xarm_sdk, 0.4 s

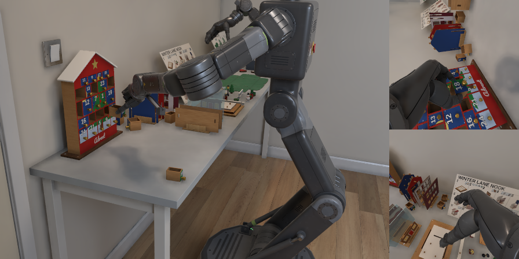R 382 -460 338, 0 50 -86, 100 0 0, 96, tips 15 -12 123, 21 106 124, 4 106 125, -13 107 122, -28 104 102. L 519 248 162, 77 6 -63, -8 100 0, 19, tips 15 -22 124, 15 -67 125, 7 -45 63, -10 -43 56, -22 -41 51. Base. Camera -179 1388 587, 32 -88 -35, -94 -35 3
right.set_servo_cartesian([381.5, -460.4, 337.8, -180.0, -30.1, 90.1])
right.set_gripper_position(850)
right.move_thumb(14.9, -12.0, 123.1)
right.move_index(21.1, 105.7, 124.2)
right.move_middle(3.9, 106.3, 125.3)
right.move_ring(-12.5, 106.7, 121.6)
right.move_little(-28.2, 104.4, 102.2)
left.set_servo_cartesian([518.8, 248.3, 162.0, -179.9, 50.9, -175.2])
left.set_gripper_position(167)
left.move_thumb(15.1, -22.3, 124.1)
left.move_index(14.7, -67.5, 124.9)
left.move_middle(6.7, -44.7, 62.6)
left.move_ring(-10.1, -43.0, 55.8)
left.move_little(-21.8, -41.4, 51.2)
base.move(0.0, 0.0, 0.0)

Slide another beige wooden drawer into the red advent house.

right.set_servo_cartesian([382.3, -460.3, 337.6, -179.9, -30.2, 90.1])
left.set_servo_cartesian([570.0, 276.1, 130.1, -179.8, 52.5, -172.9])
left.set_gripper_position(33)
left.move_thumb(16.9, -42.2, 119.1)
left.move_index(18.1, -49.4, 119.2)
left.move_middle(6.7, -44.8, 62.5)
left.move_ring(-10.2, -43.3, 55.5)
left.move_little(-21.4, -41.4, 51.3)
base.move(0.1, 0.0, 0.0)
